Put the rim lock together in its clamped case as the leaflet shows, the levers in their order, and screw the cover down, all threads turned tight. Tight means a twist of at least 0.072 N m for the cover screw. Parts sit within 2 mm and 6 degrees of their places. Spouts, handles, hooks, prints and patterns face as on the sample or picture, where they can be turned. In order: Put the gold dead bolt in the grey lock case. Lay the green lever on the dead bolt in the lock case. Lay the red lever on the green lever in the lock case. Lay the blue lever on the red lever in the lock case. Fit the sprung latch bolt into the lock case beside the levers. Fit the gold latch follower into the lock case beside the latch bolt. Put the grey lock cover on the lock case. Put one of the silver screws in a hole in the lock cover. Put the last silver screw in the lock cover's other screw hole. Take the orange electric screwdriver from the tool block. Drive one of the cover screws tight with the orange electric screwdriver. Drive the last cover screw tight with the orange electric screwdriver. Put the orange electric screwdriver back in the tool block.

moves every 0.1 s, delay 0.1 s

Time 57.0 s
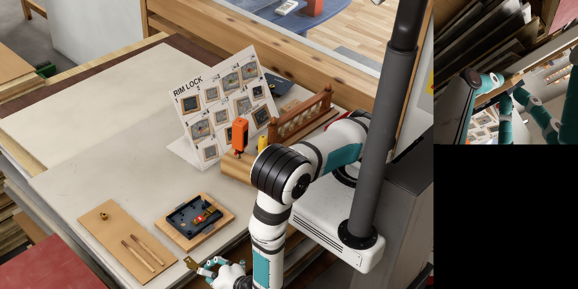C539 R490816495439548563465412533019t500482647i613463629m510515646r489514647l387463629e530684457

R494501507499503501500
hold
hold
hold
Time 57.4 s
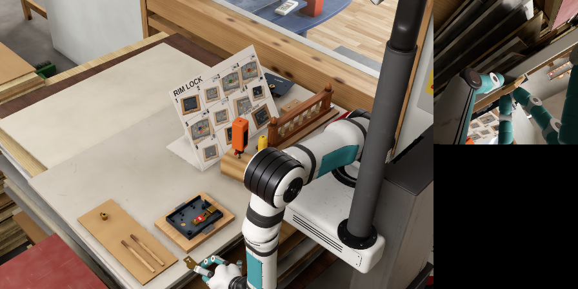C539 R488817498440547565468412535019t500482647i613463629m510515646r489514647l387463629e527686459

R496499505
R492500509
R491500510
R493500509
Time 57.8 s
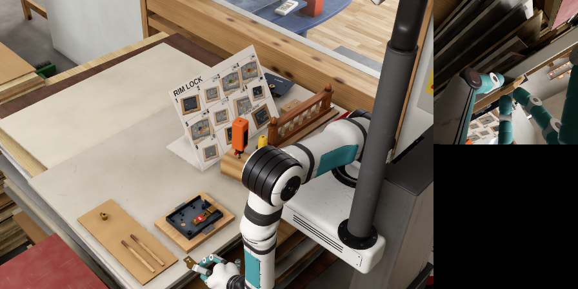C539 R486817500440547565468412535019t500482647i613463629m510515646r489514647l387463629e525686461

R494499507
R496500506
R498500504
hold
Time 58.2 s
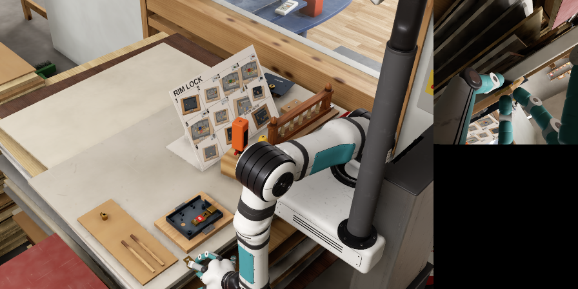C539 R483817503440547565468412535019t500482647i613463629m510515646r489514647l387463629e523686464

hold
Rt500502500m499499500r502498500
Rt500505500m497496500r504495500
Rt500505500
Rt500505500m497496500r504495499
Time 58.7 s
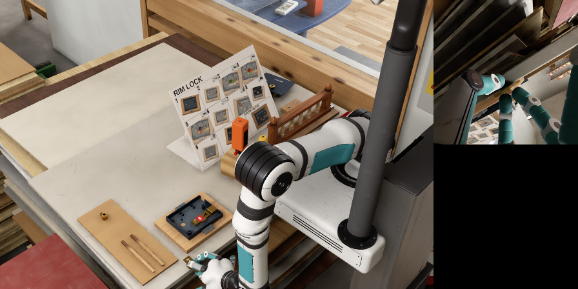C539 R483818503440547565468412535014t500485647i613463629m509513647r491512647l387463629e523686464

Rt500505500m497496500r504495499
Rt500505500m497496500r504495500
Rt500501499m496495499r501499499
Rt500500499m495494501
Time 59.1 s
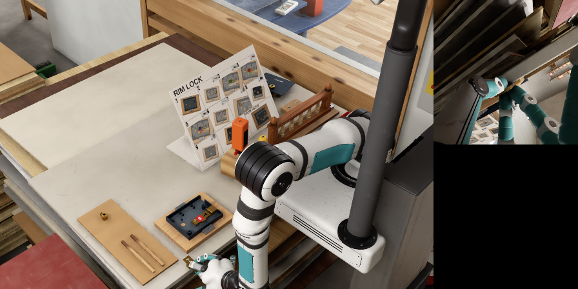C539 R483817503440547565468412534006t500489648i613463629m507509648r494509649l387463629e523686464

Rt500502499m495493501r502498498
Rt500507497i499500501m496495496r505493497l502500502
R500500501t500511495i496501503m495492491r508490495l506502505
Rt500514492i493503506m493489488r509489492
